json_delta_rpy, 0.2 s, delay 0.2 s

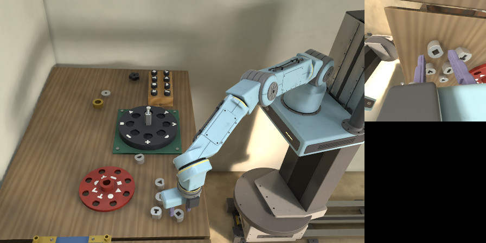R 682 352 48, 0 -1 -100, 100 6 0, 42. Camera 926 880 880, -28 -71 -65, -95 30 7

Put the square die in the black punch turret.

{"arm": {"position": {"x": 1.3, "y": 0.6, "z": -0.2}, "rotation": {"roll": -0.1, "pitch": 0.1, "yaw": -3.6}}}
